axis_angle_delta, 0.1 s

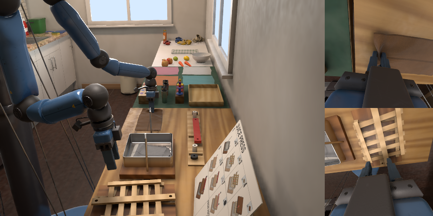R 401 -355 192, 14 0 -99, -1 -100 0, 46. L 468 451 14, 0 -9 -100, -3 -100 9, 14. Base. Camera 592 -1132 709, -3 92 -40, 100 3 -3

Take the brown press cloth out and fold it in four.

right position: 0.0 0.0 0.0
left position: 0.0 -0.5 -0.2; rotation: -1.00 -0.02 0.00 2.1; gripper: 1.0
base: 0.0 0.0 0.0
